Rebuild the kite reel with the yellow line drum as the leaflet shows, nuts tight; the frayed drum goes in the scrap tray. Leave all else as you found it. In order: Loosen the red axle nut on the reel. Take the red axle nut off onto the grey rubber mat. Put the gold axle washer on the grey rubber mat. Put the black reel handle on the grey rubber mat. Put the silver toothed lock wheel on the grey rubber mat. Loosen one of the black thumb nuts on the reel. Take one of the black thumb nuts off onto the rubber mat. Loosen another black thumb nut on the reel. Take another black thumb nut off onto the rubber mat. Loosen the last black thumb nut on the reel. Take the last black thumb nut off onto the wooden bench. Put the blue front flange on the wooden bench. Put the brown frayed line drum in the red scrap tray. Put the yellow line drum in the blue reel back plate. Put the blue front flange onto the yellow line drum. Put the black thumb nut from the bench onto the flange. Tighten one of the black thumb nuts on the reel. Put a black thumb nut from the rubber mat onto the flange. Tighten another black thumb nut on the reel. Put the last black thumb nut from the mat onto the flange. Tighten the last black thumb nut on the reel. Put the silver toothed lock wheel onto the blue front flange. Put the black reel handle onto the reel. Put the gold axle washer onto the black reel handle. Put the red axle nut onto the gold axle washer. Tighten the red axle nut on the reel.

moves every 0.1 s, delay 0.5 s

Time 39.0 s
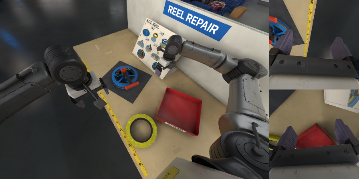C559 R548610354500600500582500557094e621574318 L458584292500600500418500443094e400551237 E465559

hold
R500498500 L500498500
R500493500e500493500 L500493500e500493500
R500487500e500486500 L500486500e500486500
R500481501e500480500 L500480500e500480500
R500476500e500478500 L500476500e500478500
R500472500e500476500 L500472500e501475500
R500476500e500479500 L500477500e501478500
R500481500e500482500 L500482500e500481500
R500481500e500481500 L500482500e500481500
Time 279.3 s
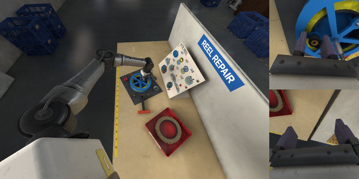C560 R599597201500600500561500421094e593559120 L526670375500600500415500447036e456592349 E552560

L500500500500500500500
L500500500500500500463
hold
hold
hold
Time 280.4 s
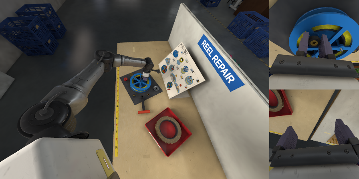C560 R599597201500600500561500421094e593559120 L526670375500600500476500403027e455593349 E552560

L500500500500560500500
L500500500500561500500
L500500500500561500500
L500500500500561500500e502497501
L500500500500561500500
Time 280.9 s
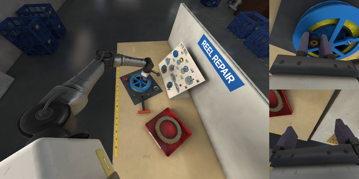C560 R599597201500600500561500421094e593559120 L526670375500600500437500423027e455592349 E552560

L500500500500561500500
L500500500500560500500
L500500500500561500500e500498500
L500500500499561500500
L500500500499561500500e501497500
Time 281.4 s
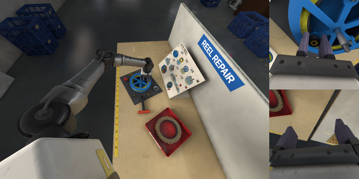C560 R599597201500600500561500421094e593559120 L526670375500600500405500532027e456591350 E552560

L500500500500561500500
L500500500500561500500
L500500500499561500500e501498500
L500500500500560500500
L500500500500560500500
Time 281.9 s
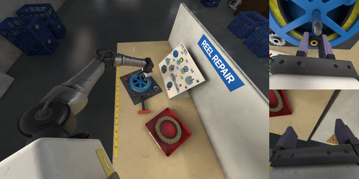C560 R599597201500600500561500421094e593559120 L526670375500600500474500597027e456591350 E552560

L500500500499561500500e501499500
L500500501500561500500
L500500501500561500500
L500500501500561500500e500499500
L500500501500561500500
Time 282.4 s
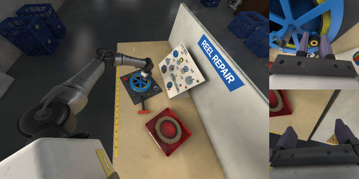C560 R599597201500600500561500421094e593559120 L526670375500600500574500568027e456591350 E552560

L500500501500557500500
L500500501500536500500
L500500501500514500500
hold
hold
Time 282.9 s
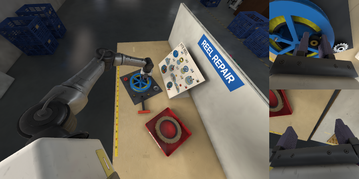C560 R599597201500600500561500421094e593559120 L526670375500600500589500455027e456590350 E552560

L500500500500500500510
L500500500500500500509
hold
hold
L500500500500496500500e502497501
L500500500500475500500e502497501
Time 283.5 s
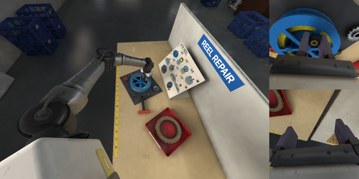C560 R599597201500600500561500421094e593559120 L526670375500600500570500429027e456591350 E552560

L501500500500453500500
L500500500500442500500
L500500500500440500500
L500500500500439500500e501499500
L500500500500439500500
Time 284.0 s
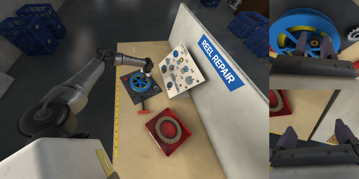C560 R599597201500600500561500421094e593559120 L526670375500600500579500439036e456590350 E552560

L500500500500439500500
L499501500500440501500
L500500500500439501500e502499500
L501499500500439500500
L501499500500439500500
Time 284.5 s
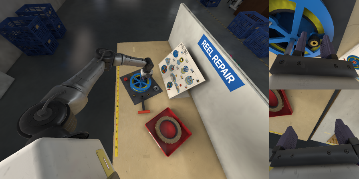C560 R599597201500600500561500421094e593559120 L526670375500600500595500531036e456590350 E552560

L499500500500439500500
L500501500500439500500e500500500
L500500500500439500500
L500500500500439500500
L500500500500439500500e500499500
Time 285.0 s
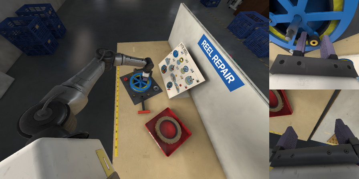C560 R599597201500600500561500421094e593559120 L526670375500600500506500600036e456591350 E552560

L500501500500440500500
L500500500500440500500
L500500500500439500500
L499500500500439500500
L500500500500439500500e500500500
